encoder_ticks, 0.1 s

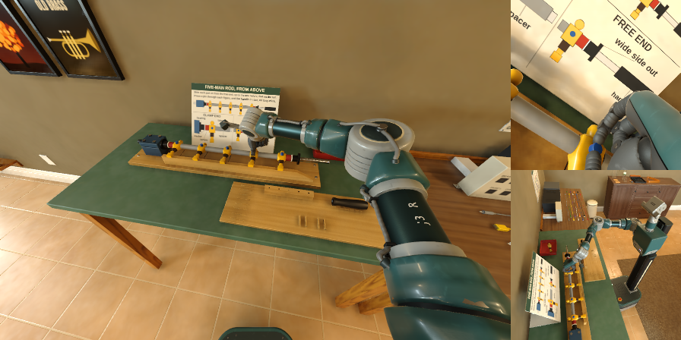R joints 95 14 -105 68 64 -65 73, 712 -1 76, 0 0 -100, 98 -18 0, 2, tips 18 34 106, 19 57 108, 6 45 63, -10 43 56, -22 42 51. Torso joints 655. Base. Head 0 44. Camera 136 -2 530, 72 0 -70, 0 -100 0
3129,2211,856,2817,2775,1309,2883,2,18,34,106,19,57,108,6,45,63,-10,43,56,-22,42,51,655,0,0,2048,2047,2549

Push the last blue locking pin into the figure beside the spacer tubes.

3127,2211,854,2819,2774,1309,2886,2,18,33,106,18,58,108,6,45,63,-10,43,57,-22,42,50,655,0,0,2048,2047,2549
